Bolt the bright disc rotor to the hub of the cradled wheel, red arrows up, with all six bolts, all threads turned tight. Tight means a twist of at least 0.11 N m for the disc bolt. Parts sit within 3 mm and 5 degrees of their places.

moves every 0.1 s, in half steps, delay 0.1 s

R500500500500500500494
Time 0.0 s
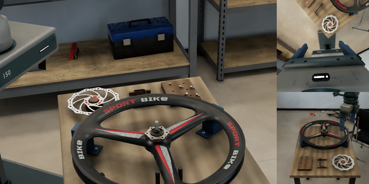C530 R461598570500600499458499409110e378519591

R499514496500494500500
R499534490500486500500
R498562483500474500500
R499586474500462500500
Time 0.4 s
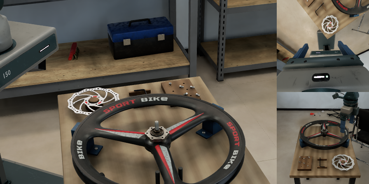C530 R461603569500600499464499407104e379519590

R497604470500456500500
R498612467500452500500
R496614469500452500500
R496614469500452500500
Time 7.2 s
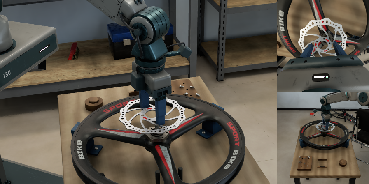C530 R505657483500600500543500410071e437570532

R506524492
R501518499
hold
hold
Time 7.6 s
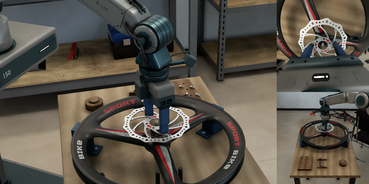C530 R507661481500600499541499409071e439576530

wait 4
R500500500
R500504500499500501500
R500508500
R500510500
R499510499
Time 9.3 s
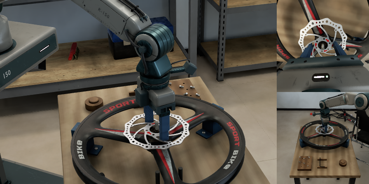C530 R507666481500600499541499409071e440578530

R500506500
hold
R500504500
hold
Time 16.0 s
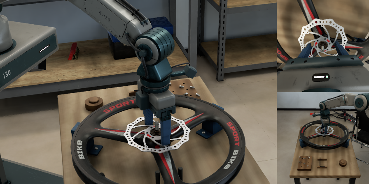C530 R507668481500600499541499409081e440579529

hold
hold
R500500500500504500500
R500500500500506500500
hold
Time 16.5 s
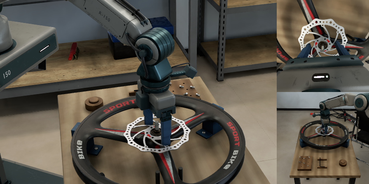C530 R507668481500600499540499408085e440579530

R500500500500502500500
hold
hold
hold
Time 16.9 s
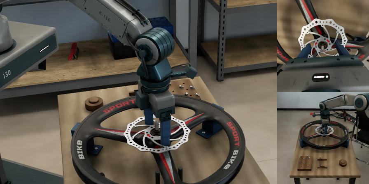C530 R507668481500600499538499408085e440579530

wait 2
R499500501500496500500
R499496501500494500500
R500474500
R500450500
R501438501
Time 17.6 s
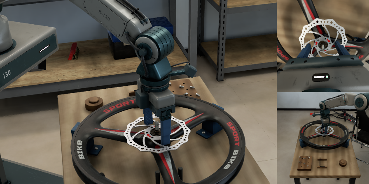C530 R507666481500600499541499409085e440578530

R501442507
R507464526
R516484550
R524502581
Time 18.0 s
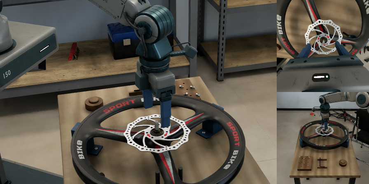C530 R507655483500600499541499409085e439572532

R530510602
R533514618500502500500
R536516621
R534516622
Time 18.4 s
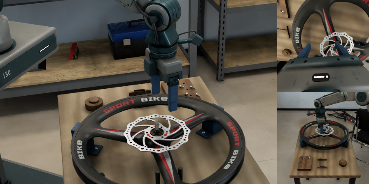C530 R513657503500600498540499408085e441565542

R534516622503502500500
R534516622
R536516621
R536516621
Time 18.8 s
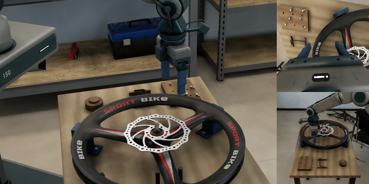C530 R520660529500600499539499408085e446562553

R533520618500502500500
R528528604
R524536583
R518534556501500499500
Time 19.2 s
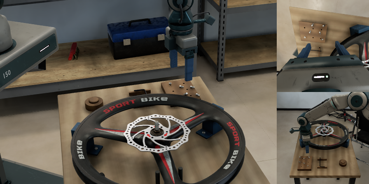C530 R527665553500600499538499408085e452563565

R509526535
R503514516
R501506504
hold
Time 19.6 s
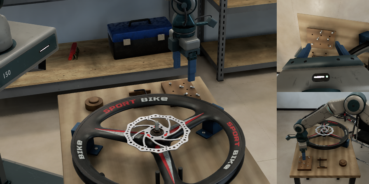C530 R530671562500600500538500408085e455566569

hold
hold
hold
hold
R486512515500514500460
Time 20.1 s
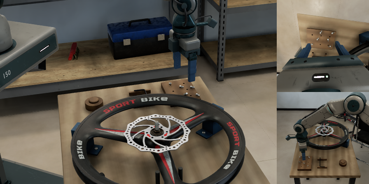C530 R530671562500600500538500408085e455566569

R473526530500530500460
R464536540499540501460
R459538542499544501468
R466532534500538500500
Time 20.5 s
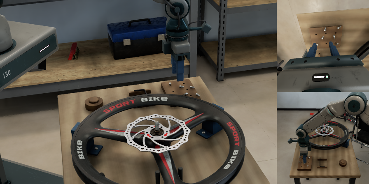C530 R524676568500600499517499401028e455565573

R476522524500526500500
R488510511500514500500
R496504504
hold
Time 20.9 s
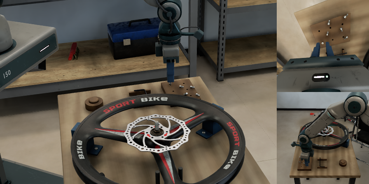C530 R520680572500600499500499400020e455563578

hold
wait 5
R501512501501500501497
R501524501
R501526499
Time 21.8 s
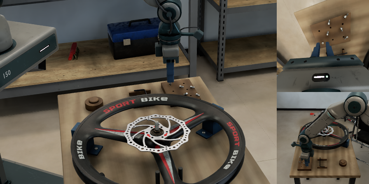C530 R520681573500600500500500400020e455564577

R501518499
hold
R500502500
R500500500500498500483
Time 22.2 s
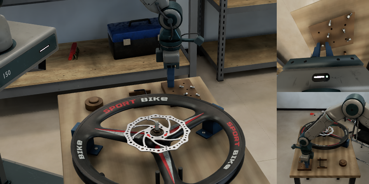C530 R520685572499600500500500400017e457567577

hold
hold
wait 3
R500496500
R500494500
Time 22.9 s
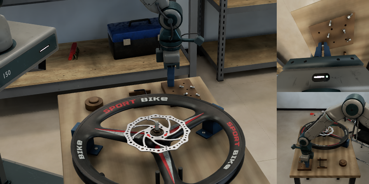C530 R520685572499600500501500400007e457567577

R500492500
R499488499
R497470497500502500500
R499448493500504500500
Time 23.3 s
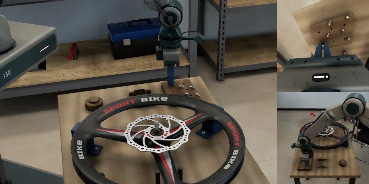C530 R520683572499600500501500400007e456566577

R497420481499508499500
R495402464500514500500
R492406446500516500500
R491426427500516500500
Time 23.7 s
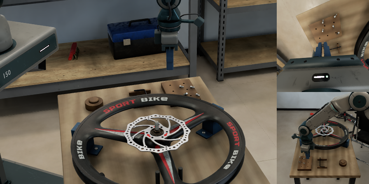C530 R519666567500600500493500400007e450557576

R490454407500516500500
R489474389500516500500
R487488377500516500500
R487492375500516500500
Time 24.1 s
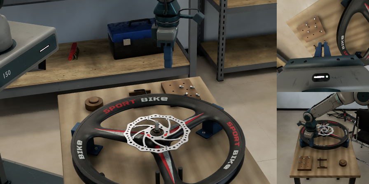C530 R517657547500600500482500402007e445553569

R486492373500516500500
R487490372499516499500
R487492372499516499500
R487490375497518500500
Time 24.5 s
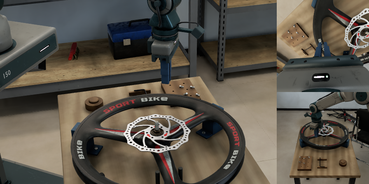C530 R514655520500600500470500405007e444557557

R487492375499516501500
R487492375500516500500
R487492380500516500500
R489492392499514499500
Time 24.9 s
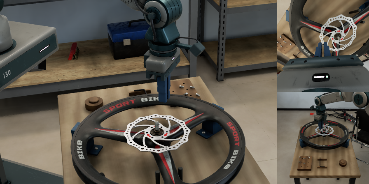C530 R512653493500600499459499409007e444566544

R491496414499510499500
R494506436500508500500
R496526463500506500500
R498546483
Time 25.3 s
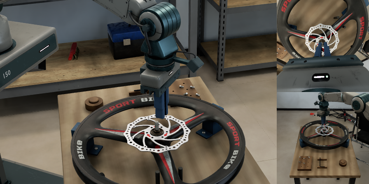C530 R510653476500600499452499412007e444579534

R500548497
R500540500
R501522501
hold
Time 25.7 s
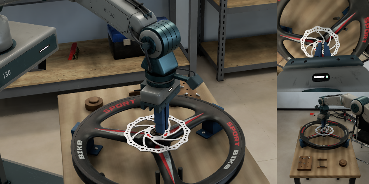C530 R510662475500600499451499413007e445584532

R500500500
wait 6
R501500501
R503504500
R503506500501500501500
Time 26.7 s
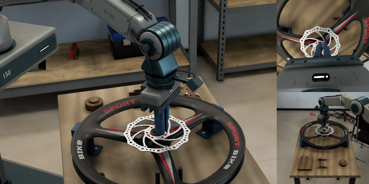C530 R510663475500600499451499413007e445585532

R501506499
R500504500
R499506501
R500506500
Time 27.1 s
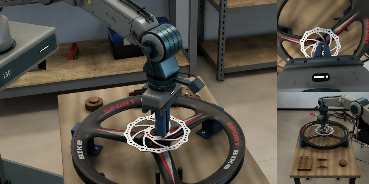C530 R510664475499600500451499413007e446587531

R500506500
R500504500
R500504500
R500504500
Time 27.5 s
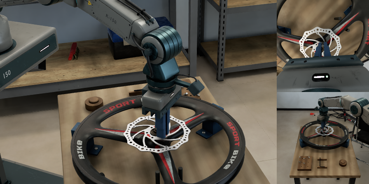C530 R510665475499600500451500413007e446587531

R500504500
R500504500
R500504500
hold
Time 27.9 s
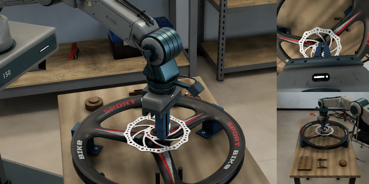C530 R510666475499600500451500413007e446588531

hold
R500502500500534500500
R500502500500570500500
R500502500500596500500
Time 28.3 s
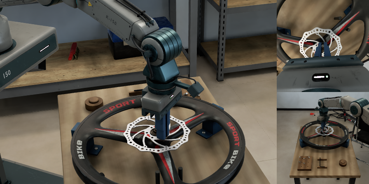C530 R510666475500600500444499417007e446588531

R500502500500608500500
R501502501499612501500
R501502501499598501509
R501502501500522500500
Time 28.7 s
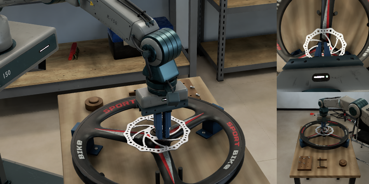C530 R510666475499600500403499477007e448588533

R503502500501438499510
R503502500501394499505
R499500499500386500500
R499500499500386500500
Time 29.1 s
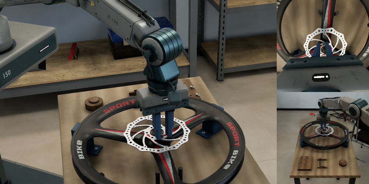C530 R511666476499600500410499457017e447588533

R500498500500400500497
R497498500500478500500
R500496500500562500491
R501498501500604500500
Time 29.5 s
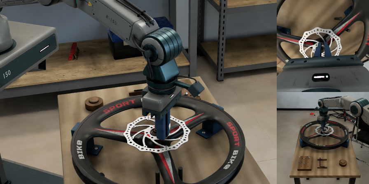C530 R510666475499600500447499415009e446587531

R501498501499612499500
R501498501499614499500
R503498500500598500497
R503498500500522500500
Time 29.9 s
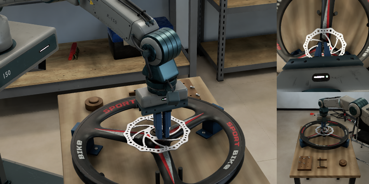C530 R510666475500600499403500477007e447587533

R503498500500438500505
R503498500500394500500
R499500499500386500500
R499498499501386499500
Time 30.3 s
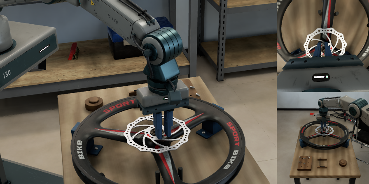C530 R511666475499600499410499456012e447588533

R499498501500402500497
R500500500500478500500
R500500500500562500492
R500500500500604500500
